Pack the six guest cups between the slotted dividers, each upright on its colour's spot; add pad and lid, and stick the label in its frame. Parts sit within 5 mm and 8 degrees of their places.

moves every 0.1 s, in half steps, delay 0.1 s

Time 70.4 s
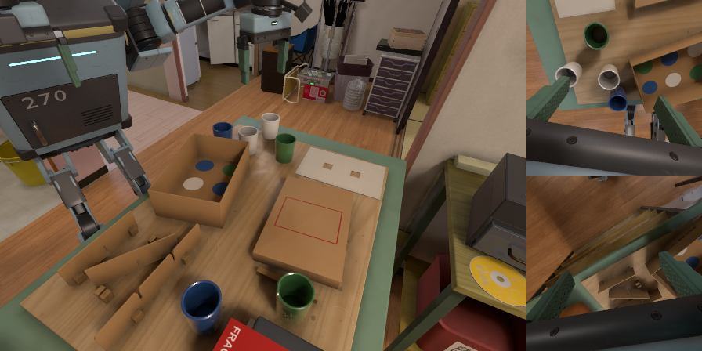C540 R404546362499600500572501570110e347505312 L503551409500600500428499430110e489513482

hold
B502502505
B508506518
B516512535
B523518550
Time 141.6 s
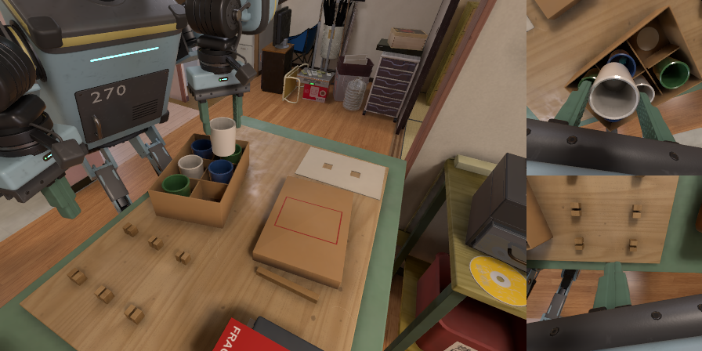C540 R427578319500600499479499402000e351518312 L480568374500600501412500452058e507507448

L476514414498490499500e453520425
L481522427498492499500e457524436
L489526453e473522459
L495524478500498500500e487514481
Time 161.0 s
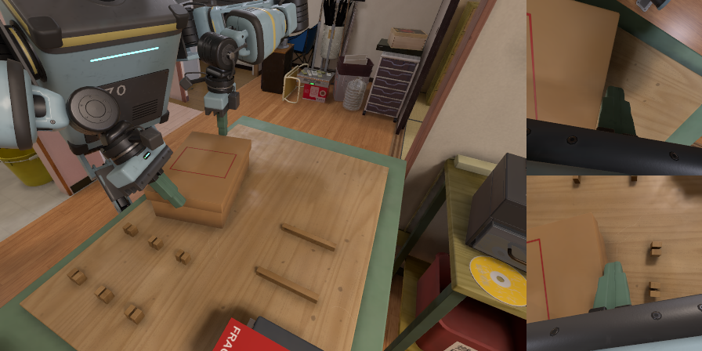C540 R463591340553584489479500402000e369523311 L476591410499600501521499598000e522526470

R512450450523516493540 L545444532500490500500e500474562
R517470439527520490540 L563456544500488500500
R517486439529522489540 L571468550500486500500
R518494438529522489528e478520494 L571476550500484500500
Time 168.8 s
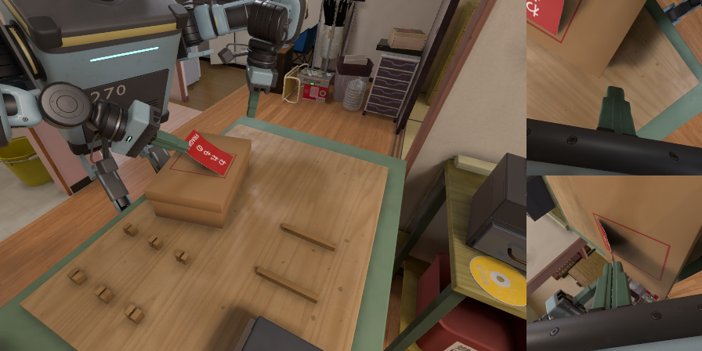C540 R461580369573559535434574513000e358527309 L495576406483598496486501599000e523522482

R490532502e494534495 L481516421495480520500e496518441
R494522499500502500500e495528497 L484524435497484516500e498512471
R498512499 L489528462498490510500e499522473
L497524483
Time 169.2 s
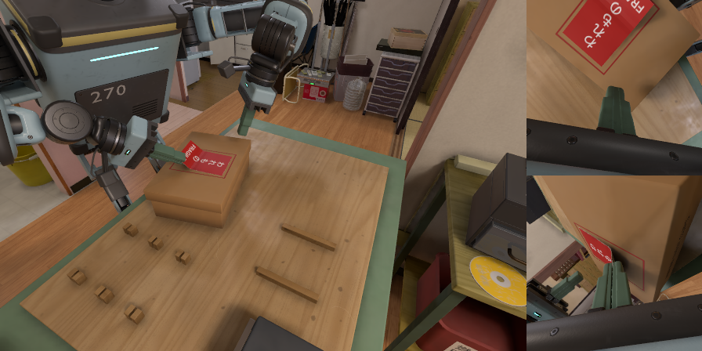C540 R459587369573559534434574513000e357535308 L490579388469595490471500596000e521525469

L500516496
hold
hold
hold
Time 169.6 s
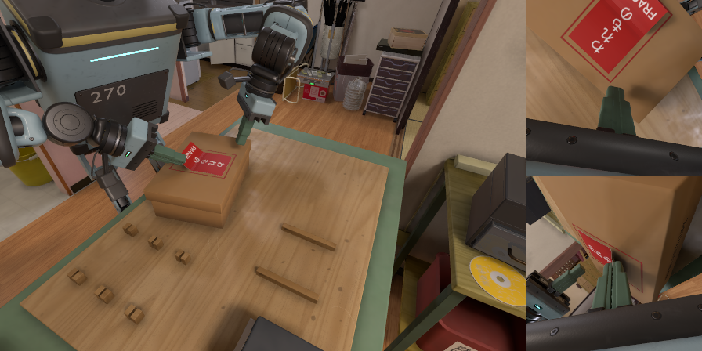C540 R459588369573559534434574513000e357535308 L490583386468594490470500595000e522528467

R499500502498498499500 L489500491
L476502480
R499500502501498498500 L461506469500498500500
L451508462e486498454
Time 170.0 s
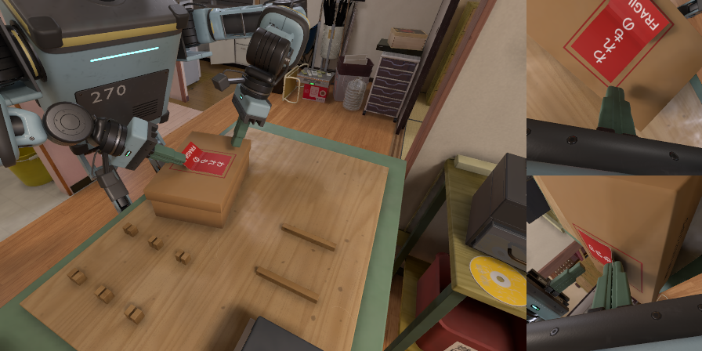C540 R459588369573558534435575512000e357535308 L486583383468594489469500595000e521529464

L453512463e485498456
L463514470e486498463
R500502500 L479520484
L491522491
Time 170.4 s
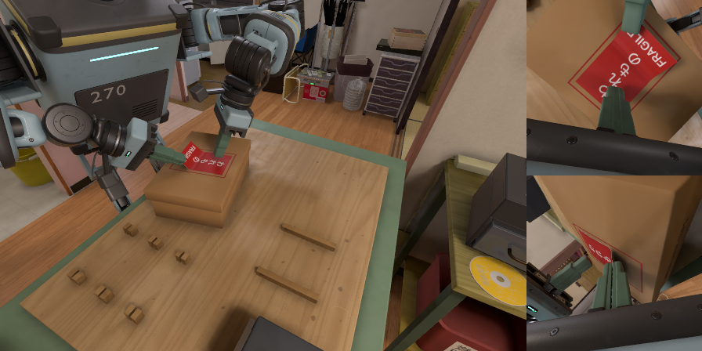C540 R459588369574558535435575512000e357536308 L477586376468594489469500595000e518528455

L498522499
R500500500500500500512 L500518500
hold
hold
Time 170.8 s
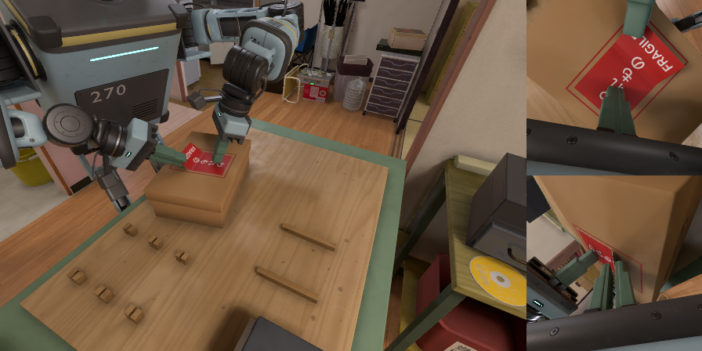C540 R459588369574558535435575512011e357536308 L476589375468594489469500595000e518530454

L502510501500500500500
R498498499
R490498493
R481498489
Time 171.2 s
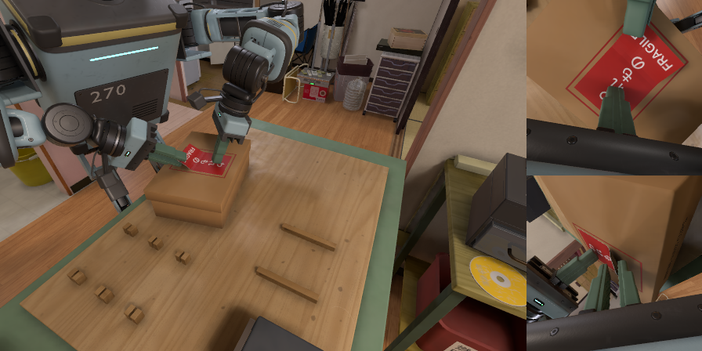C540 R458588369574558535435575512012e356536308 L476589375468594489469501595000e518531454

R475498486
R474498486
R475498486501502503500
R480498491e477492503
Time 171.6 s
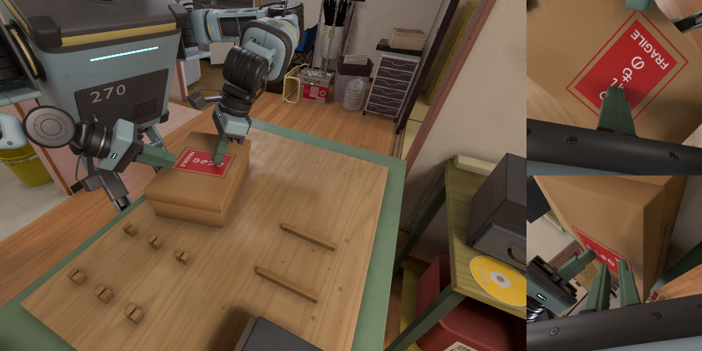C540 R452587366574558535435575513012e349535309 L476589375468594489469501595000e518531454

R489500495e489490506
hold
hold
hold
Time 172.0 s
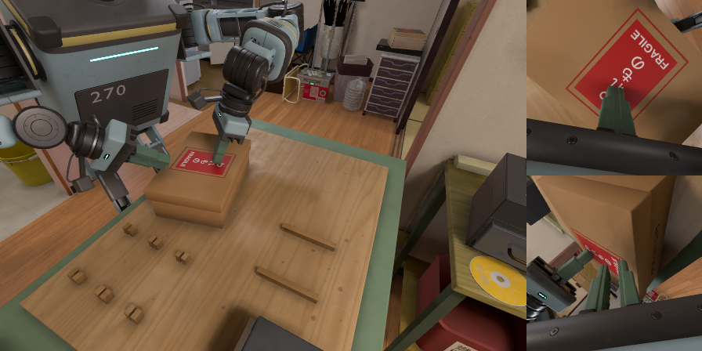C540 R450587366573558534434574513012e346533309 L476589375468594489469501595000e518531454

hold
hold
hold
R502502496
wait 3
R511500505495496497488
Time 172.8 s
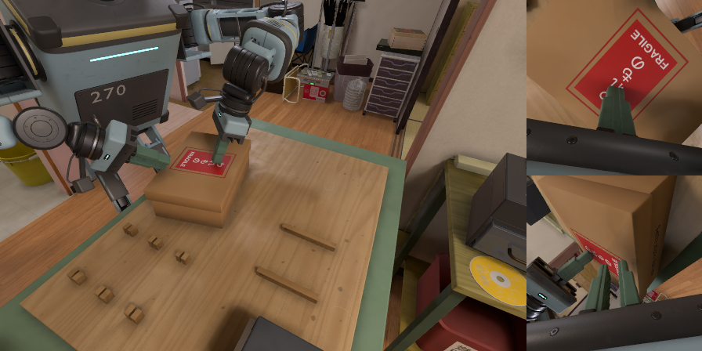C540 R450587365573559534434574513012e346533309 L476589375468594489469501595000e518531454

R522500510490492498500
R532500517484488497500
R541498521480486495500
R546498524478484496500e573478503
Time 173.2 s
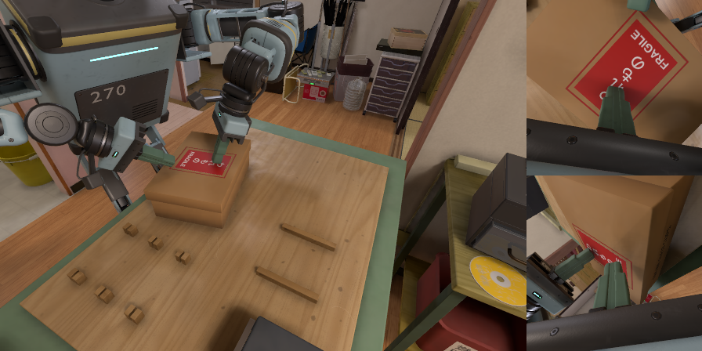C540 R454587367572560534435576504000e352532309 L476589375468594489469501595000e518531454

R546500524478484496500e575470508
R545500523478484494500
R541502521478484494500
R533510515484486497500
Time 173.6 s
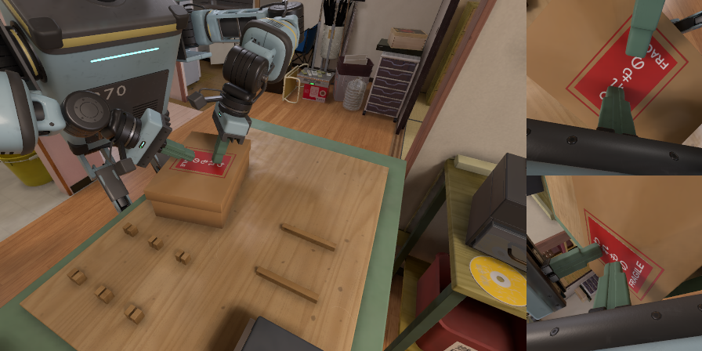C540 R465587373570563533438577483000e368528310 L476589375468594489469501595000e518531454

R522518510489492499500
R498518508494496499500
R477512507
R462506507e471514491
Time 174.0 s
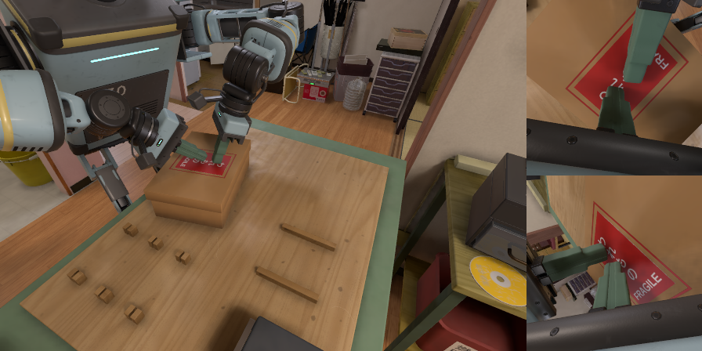C540 R469590375569566532441576471000e375528311 L476589375468594489469501595000e518531454

R455504506e468512494
R457504507e469508495
R466504506e476506495
R480504506
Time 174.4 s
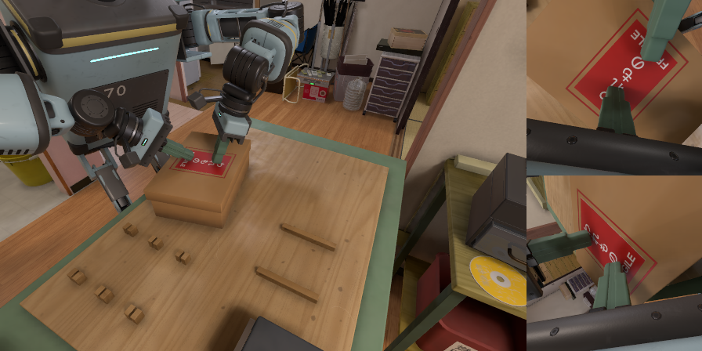C540 R460590377569565531442576471000e369531309 L476589375468594489469501595000e518531454

hold
hold
hold
R499488502 L502492501
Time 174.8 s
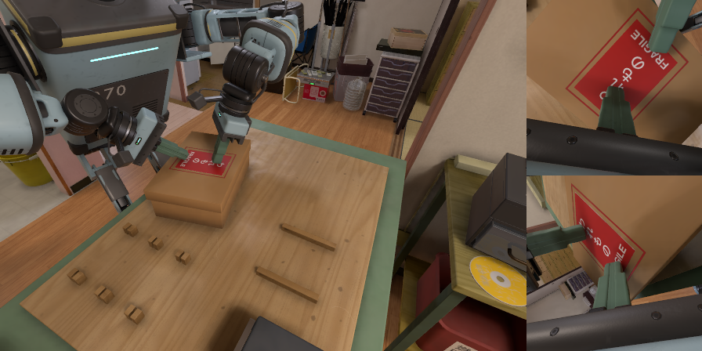C540 R458590378569565531442576471000e367531309 L476589375468594489469501595000e518531454

R499472502 L507472503501500498540
R500448500e490452507 L529450509500500500540
R500432500500500500540e486436511 L553442520500500500540
R501428503500500500540e484432515 L574444525500500500540
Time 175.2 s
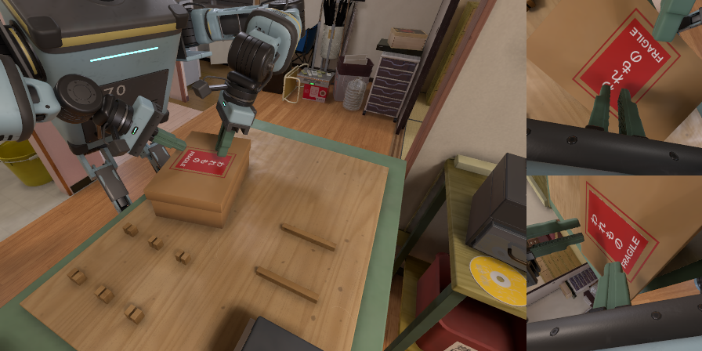C540 R458582378569565532441576471000e366526310 L481582377468594489469501595019e518528455

R501434503500500500540e485440517 L585452530500500500540
R502448501500500500540e486462511 L583456530500500500539
R500466500500500500540e489486504 L574460525
R500486500500500500539 L553474518
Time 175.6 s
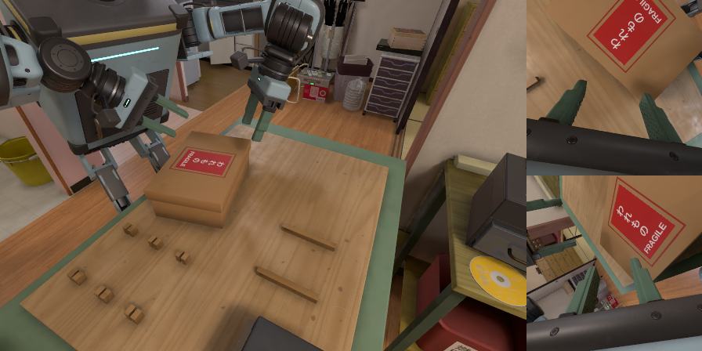C540 R458569378569565531442576472048e363514313 L498571383468594489469501595077e520525465

R501496498 L534482511
L517492506
hold
hold
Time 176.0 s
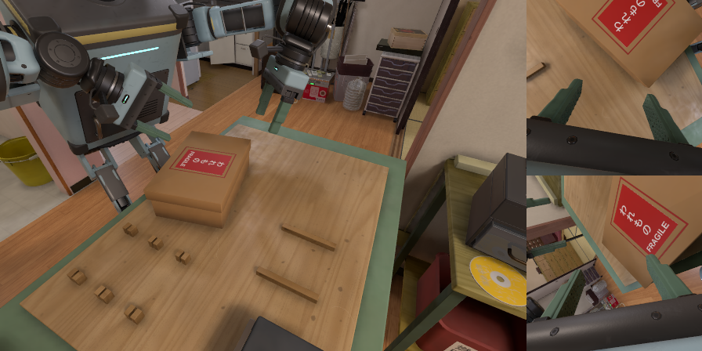C540 R458568378569565531442576472079e362513313 L505568385468594489469501595080e521524467

hold
hold
hold
hold
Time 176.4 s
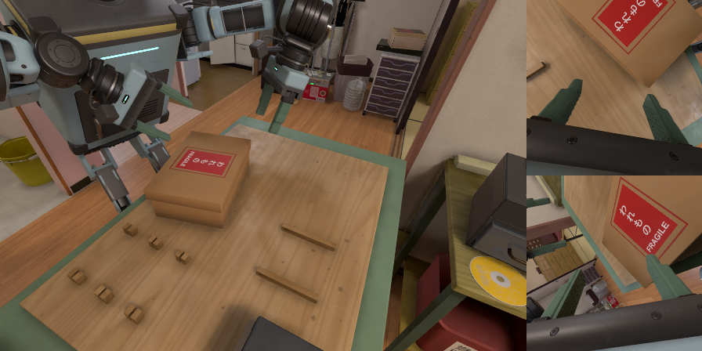C540 R458568378569565531442576472079e362513313 L505568385468594489469501595080e521524467

hold
hold
hold
hold
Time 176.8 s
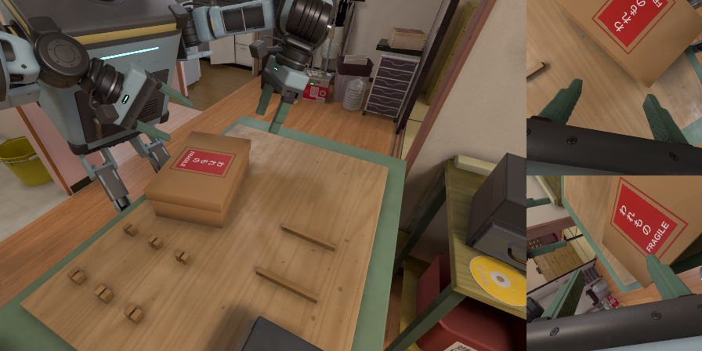C540 R458568378569565531442576472079e362513313 L505568385468594489469501595080e521524467

done
